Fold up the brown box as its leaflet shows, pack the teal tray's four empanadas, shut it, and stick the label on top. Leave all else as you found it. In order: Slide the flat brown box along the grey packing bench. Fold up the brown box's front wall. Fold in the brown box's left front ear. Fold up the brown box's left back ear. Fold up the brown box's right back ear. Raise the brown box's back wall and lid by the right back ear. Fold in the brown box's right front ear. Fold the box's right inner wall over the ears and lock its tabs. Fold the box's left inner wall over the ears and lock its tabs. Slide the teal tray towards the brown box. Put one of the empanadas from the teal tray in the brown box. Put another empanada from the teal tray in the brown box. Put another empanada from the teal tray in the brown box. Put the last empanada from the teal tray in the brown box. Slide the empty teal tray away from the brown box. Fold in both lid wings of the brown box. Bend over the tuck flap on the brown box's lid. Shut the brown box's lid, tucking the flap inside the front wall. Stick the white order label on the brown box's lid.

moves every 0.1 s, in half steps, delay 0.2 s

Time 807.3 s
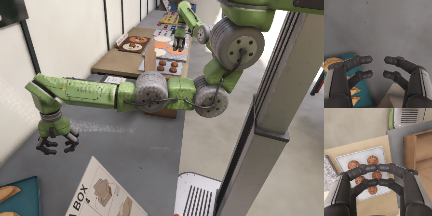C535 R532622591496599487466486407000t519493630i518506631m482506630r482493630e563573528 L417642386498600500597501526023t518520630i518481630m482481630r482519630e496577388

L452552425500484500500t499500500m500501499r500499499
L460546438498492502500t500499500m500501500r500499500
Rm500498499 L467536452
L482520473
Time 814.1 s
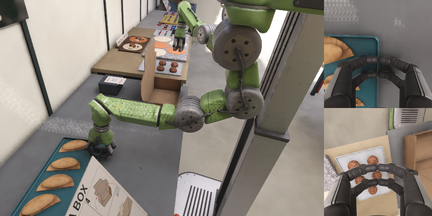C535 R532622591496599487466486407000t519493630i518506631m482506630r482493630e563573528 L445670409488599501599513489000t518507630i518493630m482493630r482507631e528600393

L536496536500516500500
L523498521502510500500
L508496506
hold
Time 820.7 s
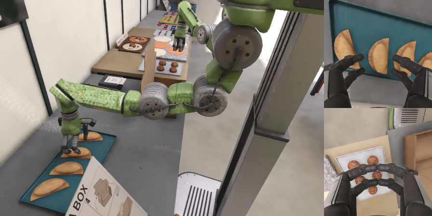C535 R532622591496599487466486407000t519493630i518506631m482506630r482493630e563573528 L422657407500600500496500400062t519539640i518461640m482461640r482539640e498591396

L502530498
L502524498t500498498i500503496m500503496r500497496
L502518498t500497499i500503500m500503500r500497500
L502518498t500495499i500507499m500507499r500493499
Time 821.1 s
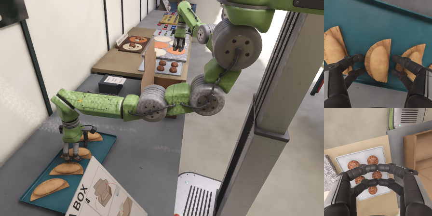C535 R532622591496599487466486407000t519493630i518506631m482506630r482493630e563573528 L422667407501600500499500400062t519539640i518461640m482461640r482539640e497593396

L502520500t500494500i500507500m500507500r500493500
L504524498t500495499i500506499
L504526498r500496499
Li500503499m500503499
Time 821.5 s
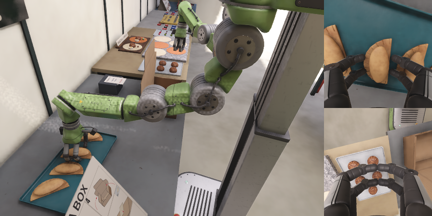C535 R533622591495599487466486407000t519493630i518506631m482506630r482493630e563573528 L421668407500600500499500400054t519535638i518466638m482466638r482534638e497594396

hold
Lt500498499i500502499m500503499r500497499
hold
Rm500499499 Lt500498498i500503498m500503498r500496498
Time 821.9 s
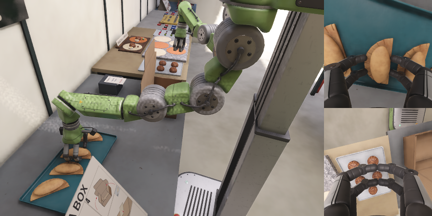C535 R533622591495599487466486407000t519493630i518506631m482506630r482493630e563573528 L421668407499600500499500400049t519533636i518469636m482468637r482532637e496594396

hold
hold
hold
Rm500498499
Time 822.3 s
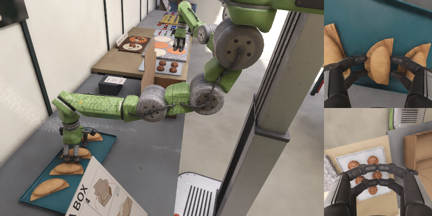C535 R533622591496599487466486407000t519493630i518506631m482506630r482493630e563573528 L421669407499600500499500400047t519532634i518469635m482469635r482532635e497594396

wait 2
L506518496504500498500
L506520494508500498500
L506520496512500499500
L506518498512500497500
L508516500512500497500
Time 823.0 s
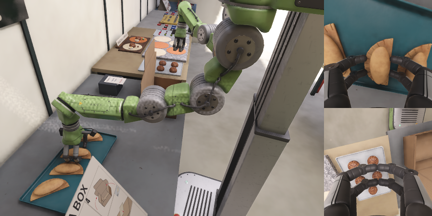C535 R533622591496599487466486407000t519493630i518506631m482507630r482493630e563573528 L421669407499600501499501400047t519532633i518469634m482468634r482532634e497594395

L508516500510500499500
L508516502510500499500t500499501i500503498m500503498r500497500
Rm500497499 L508514502
L508506498500500498500
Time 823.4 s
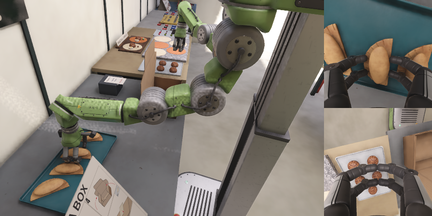C535 R532622591496599487466486407000t519493630i518506631m482507630r482493630e563573528 L421669406499600508499508400045t519531632i518470634m482469635r482530633e497594394

L506496496492500498500t500499500i500501498m500502498r500497499
L506490498486500497500t500497497i500502496m500503496r500496496
L504484502484500499500r500496496
L504486502t500494497i500506497m500507497r500493497
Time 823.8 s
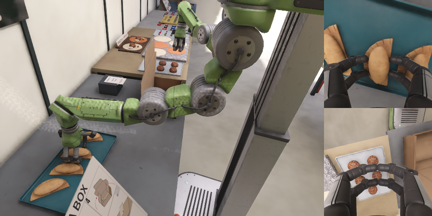C535 R532622591496599487466486407000t519493630i518506631m482506630r482493630e563573528 L422669406500600508499508400043t519530633i518472632m482471633r482529633e498594394

Li500505499
hold
Lm500504499
hold
